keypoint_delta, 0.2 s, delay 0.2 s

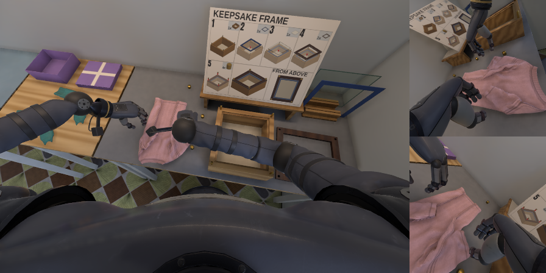R -81 609 307, 0 100 0, -10 0 100, 26, tips 15 26 124, 21 67 125, 4 67 125, -12 68 122, -28 70 109. L -281 609 327, 0 100 0, -90 0 -44, 26, tips 15 -26 125, 21 -68 125, 4 -67 125, -13 -68 122, -28 -70 109. Base. Head 0 66. Camera 1468, 0 91 41, 100 0 0

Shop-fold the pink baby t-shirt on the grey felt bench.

R502508497509500506491500493t500500500i500499500m500500500r500499500l500500500 L513507497504501501494501500t500500500i500500500m500500500r500500500l500500500 B500500500 E501500
